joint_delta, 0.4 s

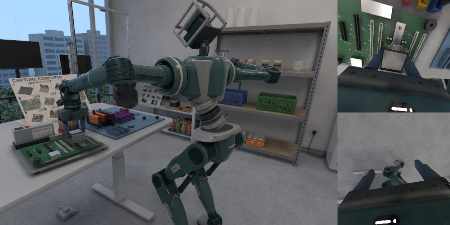R joints 94 134 -78 131 -82 102 -118, 140 -498 167, 1 1 -100, -91 -42 -1, 110. L joints 70 115 -86 103 95 -74 -6, 225 601 67, 0 0 -100, 11 -99 0, 57. Torso joints 292. Base. Camera -645 826 413, 72 -64 -28, -66 -75 3

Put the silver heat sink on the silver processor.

L500500501501500500501510
